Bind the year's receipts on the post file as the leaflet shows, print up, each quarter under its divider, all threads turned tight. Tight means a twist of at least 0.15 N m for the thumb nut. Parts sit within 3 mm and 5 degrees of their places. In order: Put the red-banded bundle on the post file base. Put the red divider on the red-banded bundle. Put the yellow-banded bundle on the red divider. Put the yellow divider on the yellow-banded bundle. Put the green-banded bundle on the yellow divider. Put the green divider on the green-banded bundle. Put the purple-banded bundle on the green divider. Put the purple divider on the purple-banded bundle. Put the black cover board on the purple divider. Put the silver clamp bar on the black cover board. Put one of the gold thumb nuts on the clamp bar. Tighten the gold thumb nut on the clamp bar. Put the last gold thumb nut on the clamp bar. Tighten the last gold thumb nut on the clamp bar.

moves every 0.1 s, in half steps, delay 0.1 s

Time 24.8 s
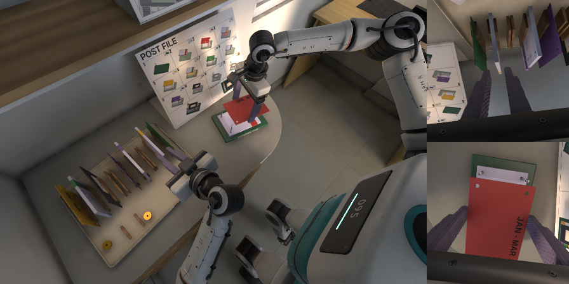C563 R535652359500600500455500589103e609572355 L469641307437550559432500427024e491649209

R478508489 L489518508
R483510490 L487524512
R492512497e491498495 L486528514
R498518500 L486528514502500502500
R500526500 L485528512
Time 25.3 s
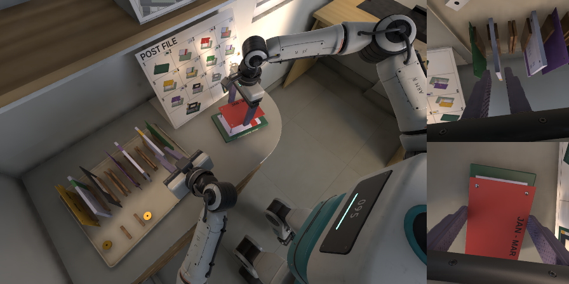C563 R531656357500600500455500589103e605573353 L466647310436549559432500427024e493651207

R502538500 L485530512
R502546500 L486526514
R500544500 L489520511
R500534500 L495514507
R500518500 L496508503
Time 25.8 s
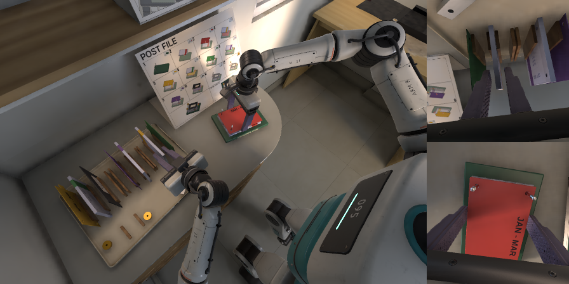C563 R531666357500600500455500589103e604578355 L462653313436549559432500427024e494653206

R500508500
R500502500
hold
R500502500500498500514 L500500500500502500476
hold
hold
